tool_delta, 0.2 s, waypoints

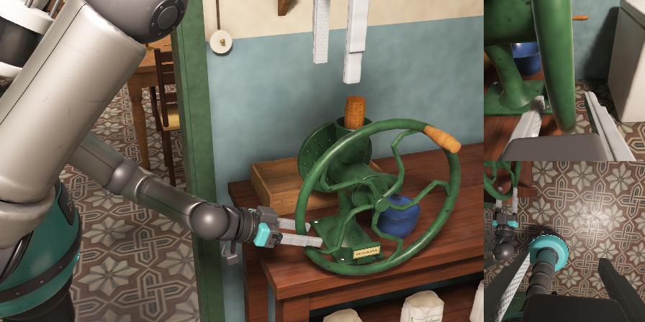R 108 159 559, 0 100 0, 25 0 -97, 80. L 122 592 794, 88 38 29, 31 -1 -95, 46. Camera 743, -2 46 89, 100 3 0

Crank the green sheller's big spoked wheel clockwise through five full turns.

R500500500 L465500537499508498500
